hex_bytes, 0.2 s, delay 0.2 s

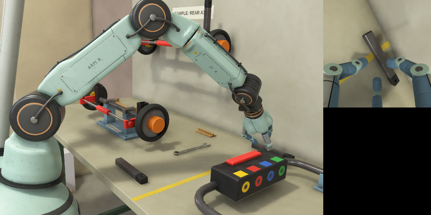R 361 365 970, 43 79 43, 88 -24 -42, 39, tips 0 -28 147, 24 14 146, -24 14 146. Base. Camera 422, 1 25 97, 100 -2 0

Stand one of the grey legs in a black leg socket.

80280C8077F27F9807B85800800800800800800800800800800800800
